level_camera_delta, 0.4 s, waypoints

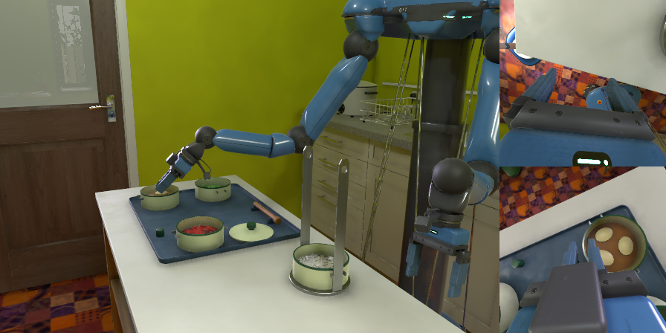R -295 444 1355, -69 72 -12, -17 0 98, 22. L 382 472 808, -12 99 -11, -49 4 87, 94. Base. Camera 533, 0 27 96, 100 0 0

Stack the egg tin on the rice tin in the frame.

R490526497 L500500500 B500500500
